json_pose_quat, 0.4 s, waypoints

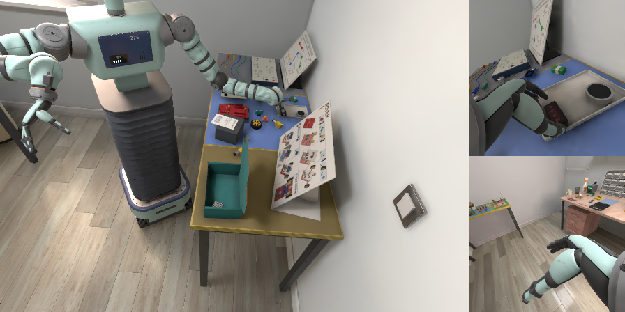R 450 -312 1131, 69 24 -68, 11 -97 -23, 81, tips 13 -10 103, 18 89 104, 3 90 105. L 304 704 827, 23 41 -88, 88 -48 0, 38, tips 13 -4 105, 13 -74 106, 5 -36 62. Base. Camera 1133 -152 1691, -55 38 -74, 48 87 9
{"right": {"position": [0.450, -0.312, 1.131], "rotation": [0.131, -0.916, -0.007, -0.380], "gripper": 0.081, "thumb": [0.013, -0.010, 0.103], "index": [0.018, 0.089, 0.104], "middle": [0.003, 0.090, 0.105]}, "left": {"position": [0.304, 0.704, 0.827], "rotation": [0.124, -0.836, -0.493, -0.208], "gripper": 0.038, "thumb": [0.013, -0.004, 0.105], "index": [0.013, -0.074, 0.106], "middle": [0.005, -0.036, 0.062]}, "base": [0.000, 0.000, 0.000]}

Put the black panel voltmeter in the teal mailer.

{"left": {"position": [0.292, 0.711, 0.825], "gripper": 0.039}, "base": [0.000, 0.000, -0.001]}
